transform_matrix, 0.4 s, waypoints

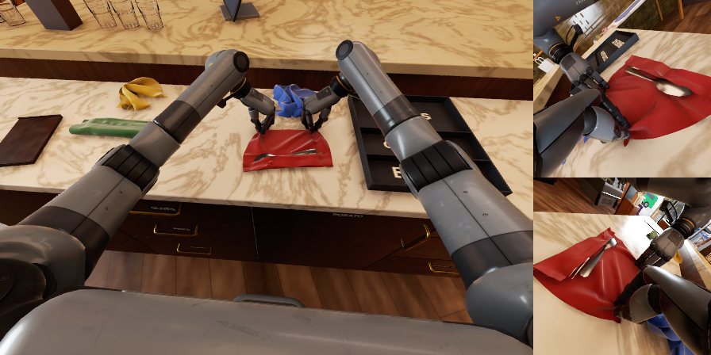R 664 -103 17, 0 -2 -100, -17 99 -2, 0, tips 16 38 125, 24 51 125, 6 50 125, -13 47 121. L 647 65 17, 2 1 -100, -2 100 1, 0, tips 16 -40 125, 24 -51 125, 6 -50 126, -13 -48 121. Base. Head 5 56. Camera 118 6 510, 56 5 -83, 8 -100 0
right matrix: -0.985 -0.171 0.001 0.664 -0.171 0.985 -0.016 -0.103 0.002 -0.016 -1.000 0.017; gripper: 0.000; thumb: 0.016 0.038 0.125; index: 0.024 0.051 0.125; middle: 0.006 0.050 0.125; ring: -0.013 0.047 0.121
left matrix: -1.000 -0.021 0.016 0.647 -0.021 1.000 0.009 0.065 -0.017 0.008 -1.000 0.017; gripper: 0.000; thumb: 0.016 -0.040 0.125; index: 0.024 -0.051 0.125; middle: 0.006 -0.050 0.126; ring: -0.013 -0.048 0.121
base: 0.000 0.000 0.000
head: 0.083 0.974

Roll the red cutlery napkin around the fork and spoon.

right matrix: -0.986 -0.167 -0.006 0.664 -0.167 0.986 -0.018 -0.105 0.009 -0.017 -1.000 0.017; thumb: 0.021 0.071 0.110; index: 0.022 0.031 0.116; middle: 0.006 0.040 0.119
left matrix: -0.999 -0.031 0.010 0.647 -0.031 1.000 0.003 0.065 -0.010 0.003 -1.000 0.017; thumb: 0.021 -0.074 0.109; index: 0.022 -0.032 0.117; middle: 0.006 -0.039 0.120; ring: -0.012 -0.048 0.121
base: -0.001 0.000 0.000
